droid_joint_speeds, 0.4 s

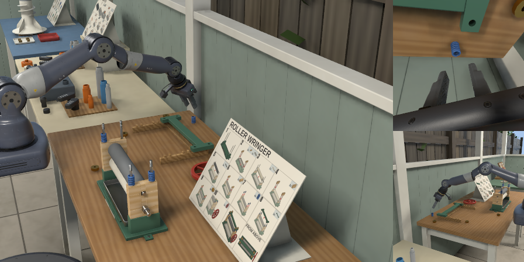R joints -12 77 30 9 44 -17, 808 189 93, 45 20 -87, -42 91 -1, 36. Torso joints 532. Base. Camera 15 -1758 898, 35 84 -41, 92 -39 -1

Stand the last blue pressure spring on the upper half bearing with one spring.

[0.00, 0.07, -0.07, -0.01, 0.00, 0.01, 0.67, 0.000, 0.000, -0.001, 0.000]
